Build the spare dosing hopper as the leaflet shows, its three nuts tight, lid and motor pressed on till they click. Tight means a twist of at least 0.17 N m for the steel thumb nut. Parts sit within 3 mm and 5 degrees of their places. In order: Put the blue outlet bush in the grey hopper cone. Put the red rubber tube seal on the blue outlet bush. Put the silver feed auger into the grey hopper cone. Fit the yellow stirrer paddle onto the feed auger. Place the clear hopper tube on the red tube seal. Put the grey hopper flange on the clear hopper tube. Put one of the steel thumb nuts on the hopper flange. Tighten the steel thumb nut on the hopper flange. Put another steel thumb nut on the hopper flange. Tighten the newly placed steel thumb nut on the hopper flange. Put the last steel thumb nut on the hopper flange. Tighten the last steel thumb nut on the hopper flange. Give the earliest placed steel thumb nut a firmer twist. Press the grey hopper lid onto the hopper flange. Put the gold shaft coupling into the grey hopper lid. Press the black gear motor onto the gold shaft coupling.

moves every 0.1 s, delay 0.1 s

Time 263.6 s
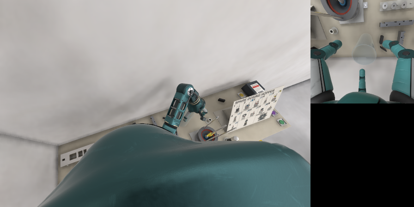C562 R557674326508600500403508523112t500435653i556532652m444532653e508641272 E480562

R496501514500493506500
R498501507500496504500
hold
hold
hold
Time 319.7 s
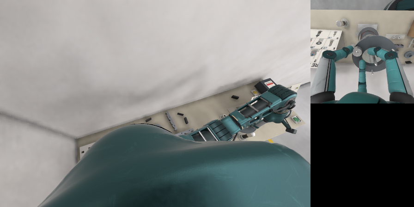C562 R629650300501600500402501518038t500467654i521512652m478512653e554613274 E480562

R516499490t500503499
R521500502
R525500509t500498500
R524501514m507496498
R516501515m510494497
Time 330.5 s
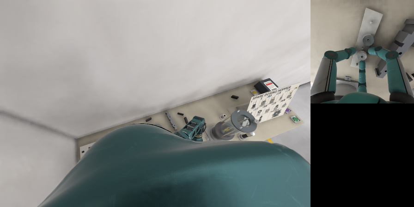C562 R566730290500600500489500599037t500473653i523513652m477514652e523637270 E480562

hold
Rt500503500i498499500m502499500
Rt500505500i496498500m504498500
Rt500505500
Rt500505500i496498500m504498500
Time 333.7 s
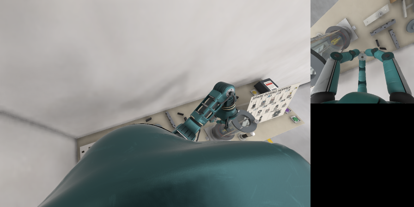C562 R588661310502600500424501565019t500483652i515509652m484509652e530631279 E480562

R532460513500489501500
R538464509500489501500
R542470506501489501500
R543480504501489500500
R538492502501490500500
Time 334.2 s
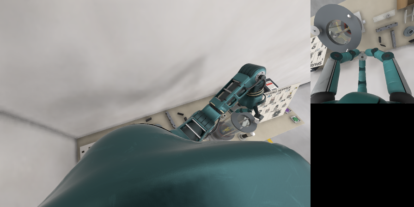C562 R606641316499600500412500547019t500483652i515509652m484509652e546615287 E480562

R523507501501493500500
R508516501
R500514501500500499500
R498506500
R499501500
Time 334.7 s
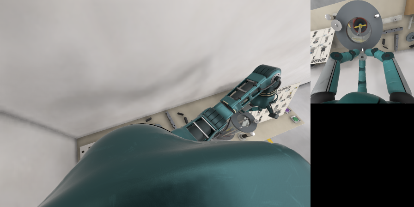C562 R616643317499600500407499538019t500483652i515509652m484509652e551609286 E480562

hold
hold
R499502500500500499500
R498503500
R498505500
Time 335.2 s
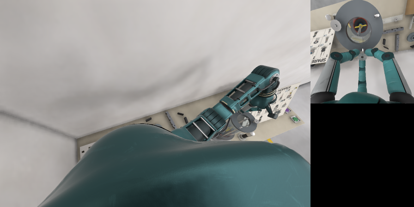C562 R616644317500600500408500538019t500483652i515509652m484509652e551610286 E480562

R499505500
R499506500
R500505500
R500505500
R500506500
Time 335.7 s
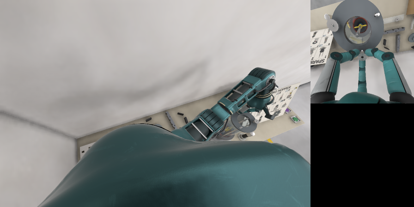C562 R616646317500600500408500538019t500483652i515509652m484509652e550611286 E480562

R500506500
R500505499
R500505499
R500505499
R500505499
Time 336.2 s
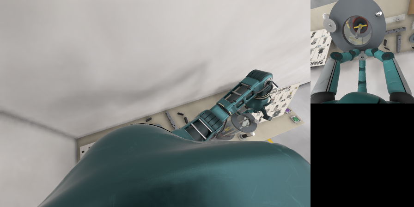C562 R616649317500600500408500538019t500483652i515509652m484509652e549612285 E480562

R500506499
hold
R500500500
hold
hold
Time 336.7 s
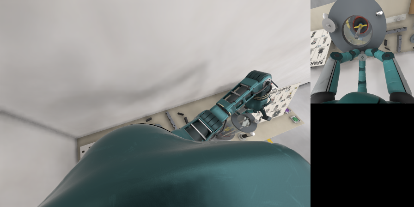C562 R616650317501600500408500538019t500483652i515509651m484509652e550612286 E480562

R500500499
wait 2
R500501499t500506498i493496497m508495496
Rt500501500i499499500m501499500
Rt500499500i501500500m499500500
Rt500499500i501501500m499501500
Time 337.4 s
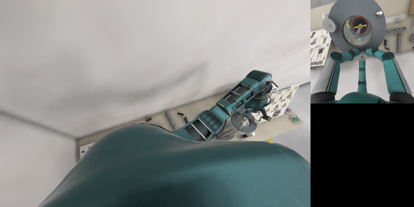C562 R616650317500600500408500538021t500483653i516509652m483510653e549612285 E480562

Rt500498499i502501499m499501499
Rt500497500i502501500m499501500
Rt500494500i505503500m496502500
Ri504502501m496502500
Rm498501500
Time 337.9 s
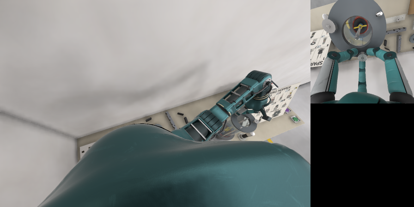C562 R616650317500600500408500538030t500477652i520511652m479512652e549612285 E480562

Rt500498500
Rt500499500
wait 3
R509498508
R515497515
R505497516
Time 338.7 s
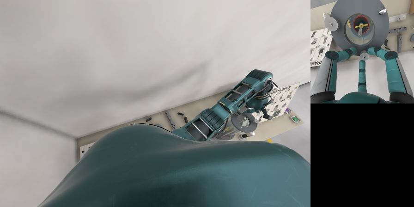C562 R618650319500600500408500538036t500475652i525514653m478513652e550611286 E480562

R491499514
R482500509i490494497
R480500500i490494497
R482501489i497498499
R486500482i501500500
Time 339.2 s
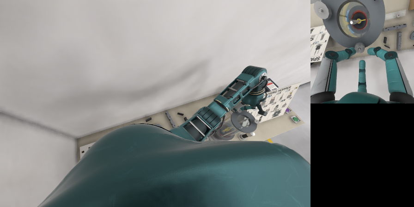C562 R612649322501600501407501538035t500472653i520512652m478513652e548611288 E480562

R491502475
R496501475t500511497
R505499481t500511497
R514500488t500504499
R521501497t500499500
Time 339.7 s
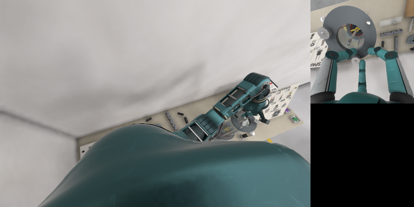C562 R613649313500600501407500538033t500477652i522512652m477513653e547617284 E480562

R526501503t500498501
R525501508m507496499
R518501511m509495498
R506499516
R495499520m501499499
